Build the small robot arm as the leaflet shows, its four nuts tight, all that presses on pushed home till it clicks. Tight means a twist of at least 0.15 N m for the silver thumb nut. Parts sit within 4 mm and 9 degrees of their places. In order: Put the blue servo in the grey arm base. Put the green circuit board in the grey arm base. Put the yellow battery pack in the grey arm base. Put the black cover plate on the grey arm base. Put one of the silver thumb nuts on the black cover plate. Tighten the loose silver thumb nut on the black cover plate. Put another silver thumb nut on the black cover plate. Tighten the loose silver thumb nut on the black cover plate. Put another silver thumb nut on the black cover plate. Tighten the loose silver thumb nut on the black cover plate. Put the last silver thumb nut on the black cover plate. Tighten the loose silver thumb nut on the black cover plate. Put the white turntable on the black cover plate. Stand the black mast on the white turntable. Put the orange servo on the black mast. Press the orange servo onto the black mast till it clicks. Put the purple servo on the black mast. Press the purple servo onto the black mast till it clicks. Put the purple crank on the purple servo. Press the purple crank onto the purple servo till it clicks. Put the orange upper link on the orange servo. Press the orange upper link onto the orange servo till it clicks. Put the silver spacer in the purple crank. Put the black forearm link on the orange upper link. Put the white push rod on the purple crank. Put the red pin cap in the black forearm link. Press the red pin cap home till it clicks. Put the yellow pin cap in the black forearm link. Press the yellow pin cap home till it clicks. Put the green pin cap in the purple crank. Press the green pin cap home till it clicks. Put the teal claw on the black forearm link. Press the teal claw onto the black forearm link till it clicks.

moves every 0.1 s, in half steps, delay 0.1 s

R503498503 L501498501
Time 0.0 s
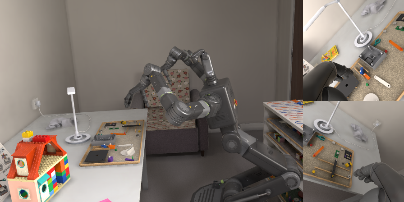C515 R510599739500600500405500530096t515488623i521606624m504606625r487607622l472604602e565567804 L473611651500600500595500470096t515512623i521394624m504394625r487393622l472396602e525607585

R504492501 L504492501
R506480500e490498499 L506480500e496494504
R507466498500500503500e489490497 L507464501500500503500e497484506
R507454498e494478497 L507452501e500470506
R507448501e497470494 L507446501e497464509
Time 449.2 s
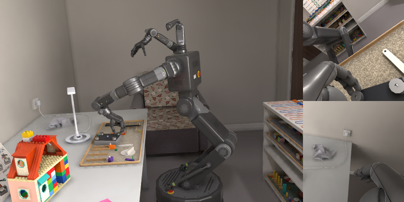C515 R467560867489591460404500528096t515488623i521606624m504606625r487607622l472604602e557562903 L435666694500600500400500492017t516471624i525440626m506438625r490459558l479460552e468586661

L502498504499536501500
hold
L503498503500502500500r500499499l500499499
hold
L502498504
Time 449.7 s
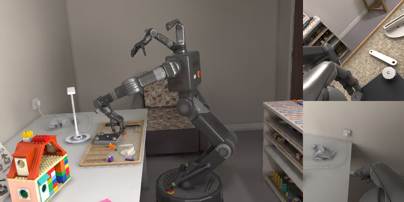C515 R467561867489591460404500528096t515488623i521606624m504606625r487607622l472604602e557562903 L435666694501600500403501524017t516471624i524440626m506438625r490458556l478459551e466586663

Lt499490497i499506498m500504498
L502498504500498503500t500497499i499502499m500501499
Lt500501500i500499500m500499500
L502498504500498503500t500501500i500499500m500499500
L500498506500492503500t500502500i500499500m500498500
L500500503500464500500t500502500i500498500m500498500
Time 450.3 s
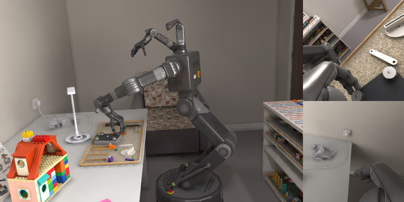C515 R467561867489591460404500528096t515488623i521606624m504606625r487607622l472604602e557562903 L435666694500600500403500523020t516473624i525437626m506437625r490457556l478458550e466586663

L500500500500432500500t500505500i499494499m500494500r500501502l500501501
L500498500500414500500t499505500i499490499m500493500l500501503
L500496500500410500500t499503500r500502506l501502506e530484471
L503498500500412500500i500497500r500501504
L501498499501412501500l500500502
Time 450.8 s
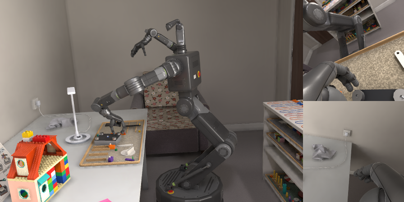C515 R467561867489591460404500528096t515488623i521606624m504606625r487607622l472604602e557562903 L434666695500600499405500469034t516478624i524428625m506429625r490459559l478460554e470585659

L503498500501412501500r500500502l500500502
L501498499500410500500
L501498501500412500500r500500502
L501498501500412500500r500500502l501500502
L503498500501412501500r500500502
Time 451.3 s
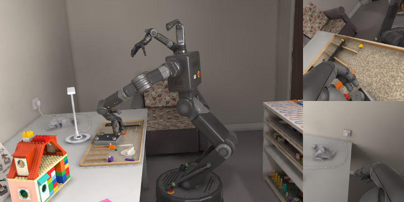C515 R467560867489591460404500528096t515488623i521606624m504606625r487607622l472604602e557562903 L434666695501600499462500408034t515478624i524428625m506429625r490459564l478461558e481581650

L503498500500412503500r500500502
L503498500499412501500
L501496501500418500500
L501496501501448501500
L501498501
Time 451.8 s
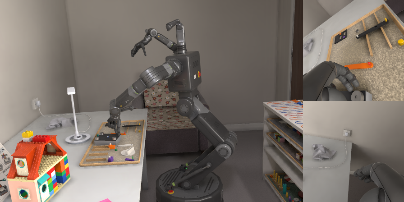C515 R468560867489591460404500528096t515488623i521606624m504606625r487607622l472604602e557562903 L434666695501600500535499406034t515478624i524428625m506429625r490459566l479461559e494572644

hold
L500500503500500500500
hold
Lt500498500i499503500m500502500
Lt500496500i499505500m500505500
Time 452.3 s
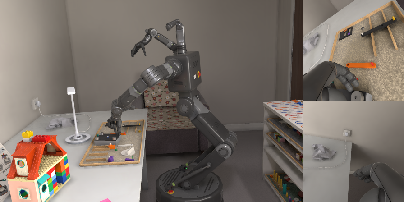C515 R467560867489591460404500528096t515488623i521606624m504606625r487607622l472604602e557562903 L434666695501600500539500408034t515478624i524428625m506429625r490459566l479461559e495571643

Lt500496500i500505500
Lt500496500i500505500m500505500
L500498500t500496500i500505500m500505500
Lt500499500i500505500m500505500
Lt500502500i500505500m500505500
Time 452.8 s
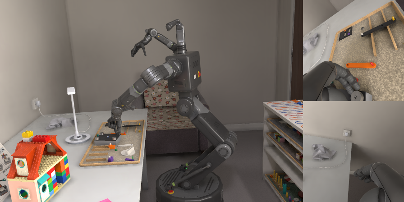C515 R467560867489591460404500528096t515488623i521606624m504606625r487607622l472604602e557562903 L435666695501600500539500408023t515473624i524436625m506436625r490459566l479461559e495571643

Li500505500m500501500
Lt500496499i500502499m500502499
Lt501488498i499504498m500504498r500500498l500500499
Lt501485497i499505498m500506498r500500497l500500497
Lt501487497i499506498
Li499507498m499507497r500500497l501500497
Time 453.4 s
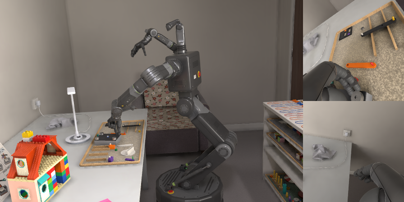C515 R467560867489591460404500528096t515488623i521606624m504606625r487607622l472604602e557562903 L434666695501600500539500408018t515472624i524439625m506438625r490459564l479461558e495571643

Lr500500497
Ll501499498
Lr500500497l500500498
hold
Lr500499497l500500498
L500498503500508500500
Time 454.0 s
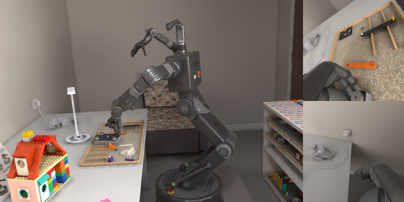C515 R467560867489591460404500528096t515488623i521606624m504606625r487607622l472604602e557562903 L434666695501600500539500408017t515471624i524440625m506439625r490460559l479460554e495571643

L500498503500524500500
L500498500500534500500r499499499l500499499
L500498500500538500500
L500498500500538500500
L499498501500538500500t499488497r500499499l500499499
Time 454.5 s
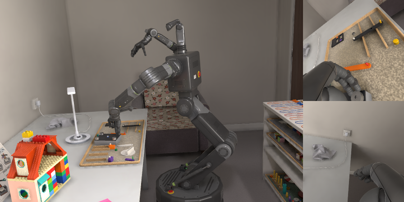C515 R467560867489591460404500528096t515488623i521606624m504606625r487607622l472604602e557562903 L435666695501600500519500402017t516471624i524440625m505439625r490458557l478459552e493573644

L500498503500540500500
L501498501500540500500
L499498501500538500500t499485496i498507498
L499498501500538500500
L499498501500538500500i499508497m500507497
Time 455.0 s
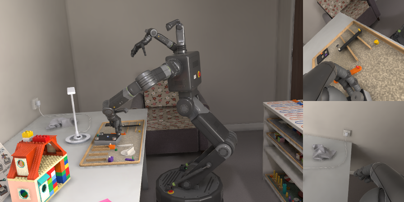C515 R467560867489591460404500528096t515488623i521606624m504606625r487607622l472604602e557562903 L435666695500600500484500401017t516471624i524440625m505439625r490457556l478458551e487577647

L500498503500540500500t499483495i499509497
L500498503499540501500m500508497
L499498501499538501500t499482494
L499498501500538500500e474508516
L500498503500538500500
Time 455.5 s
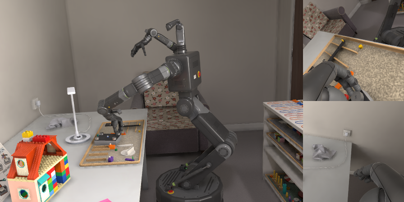C515 R467560867489591460404500528096t515488623i521606624m504606625r487607622l472604602e557562903 L435666694500600500452500412016t516471624i524440625m506439625r490457556l478458551e481581650

L500498503500538500500
L500498503500538500500
L500498503500540500500
L499498504499540501500
L499498504499538501500
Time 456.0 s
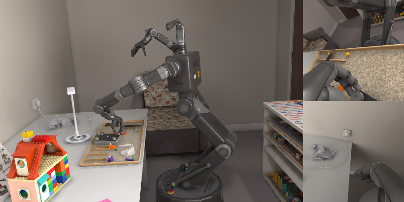C515 R467561867489591460404500528096t515488623i521606624m504606625r487607622l472604602e557562903 L435666694500600500425500434016t516471624i524440625m506439625r490457556l478458551e475583654

L500498503500538500500
L500498503500538500500
L499498504500538500500
L499498504499538501500
L499498504499540501500
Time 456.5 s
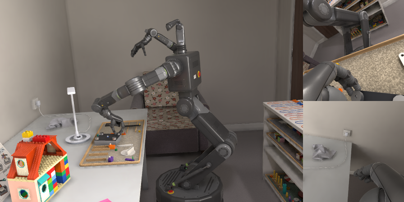C515 R467561867489591460404500528096t515488623i521606624m504606625r487607622l472604602e557562903 L435666694500600500409500460016t516471624i524439625m506439625r490457556l478458551e471585658

L500498503500540500500e483498515
L500498503500540500500t498483495i498510497
L500498503499538501500
L500498506499538501500
L500498506500538500500
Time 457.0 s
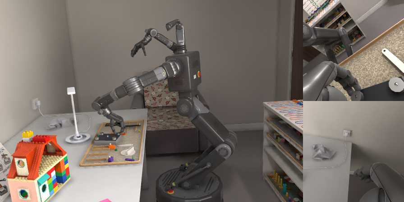C515 R467561867489591460404500528096t515488623i521606624m504606625r487607622l472604602e557562903 L435666694500600500400500497016t515470624i524439625m506439625r490457556l478458551e467586662

L499498504500540500500
L500498503500532500500
hold
hold
hold
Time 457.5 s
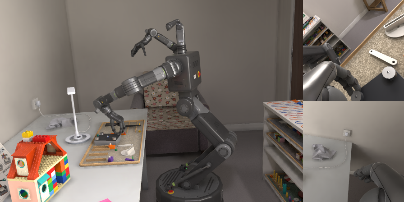C515 R467561867489591460404500528096t515488623i521606624m504606625r487607622l472604602e557562903 L434666694500600500403501524016t515470624i524439626m506439625r490457556l478458551e466586663

L502498504500500503500t499492498i499505498m500505498
Lt501500500i500500501m500501500
L499498504501498501500t500501500i500499500m500499500
L499498504501492501500t499501500i500499500m500498500
L500500503501464501500t499502499i500498499m500498499
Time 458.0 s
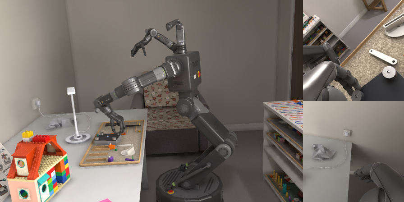C515 R467561867489591460404500528096t515488623i521606624m504606625r487607622l472604602e557562903 L434666694500600500403500524019t516472624i525438626m506438626r490457556l478458551e466586663

L501500501500432500500t500503500m500498500
L500498500500414500500t500507500i499491499m500492500r500500503l500501503
L501498499500412500500t500504500i499491499r500501504
L501498499500412500500i499494500r500503504l501502506
L501498499500412500500i500499500r500502505
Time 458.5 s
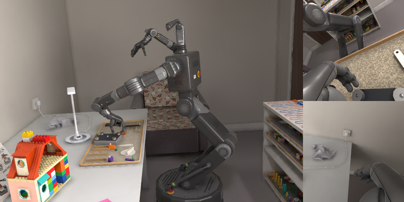C515 R467561867489591460404500528096t515488623i521606624m504606625r487607622l472604602e557562903 L434666695500600500405500470033t515477624i524429625m506430625r490458559l478459553e470586659

L500498500500412500500m501500500r500501505l500500503
L501498501501412501500i500501500r500499503l500500502
L503498500501412501500r500500502l500500502
L503498500500412500500r500500502
L503498500500412500500
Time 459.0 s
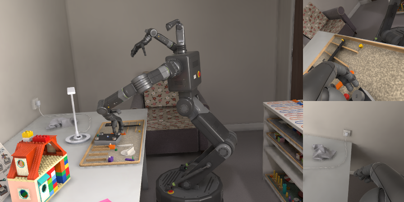C515 R467561867489591460404500528096t515488623i521606624m504606625r487607622l472604602e557562903 L434666695500600499461499408034t515478624i524428625m507429625r490460565l478461559e481581650

L503498500499410501500
L503498500499410501500
L503496503501418501500e548474479
L503498503501448501500
hold
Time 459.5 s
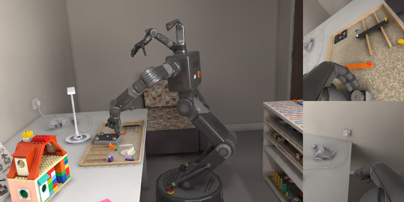C515 R468561867489591460404500528096t515488623i521606624m504606625r487607622l472604602e557562903 L434666695501600499535499406034t515478624i524428625m507428626r490460566l478461559e494572644

hold
hold
hold
Lt500499501i500502500m500503500
Lt500496501i500504500m500505500
Li500504500m500505500
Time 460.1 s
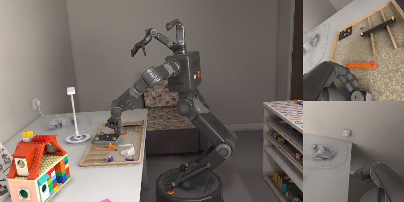C515 R467560867489591460404500528096t515488623i521606624m504606625r487607622l472604602e557562903 L434666695500600499538499407033t515477624i524429625m507429625r490460566l478461559e495572643

Lt500495500i500504500m500505500
Lt500494500i500504500m500505500
Lt500497500i500504500m500505500
Lt500500499i500504500m500506500
Lt500500499i500504500m500501499
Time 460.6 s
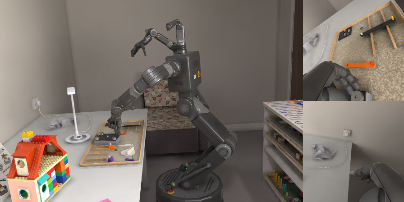C515 R467560867489591460404500528096t515488623i521606624m504606625r487607622l472604602e557562903 L434666695501600499538499407022t515473625i524435625m507437626r490460566l478461559e496572643

Li500505500
L500498500i500505500
Lt500496499i500501499m500502499
Lt501489497i499503498m499506498r500500498l501500499
Lt502482495i498507497m499508497r500500497l501500497
Lt502481495i498509497m499509497r500500497
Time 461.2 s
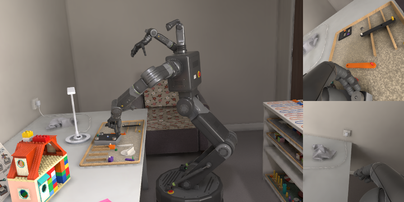C515 R467560867489591460404500528096t515488623i521606624m504606625r487607622l472604602e557562903 L434666695501600499538499407019t515473624i524439625m507438625r490460566l478461559e495572643

Lt501488497i499506498m500506498r500500497l501500497
Lr500500497
Lr500500497l500500498
Lr500500497l500500498
hold
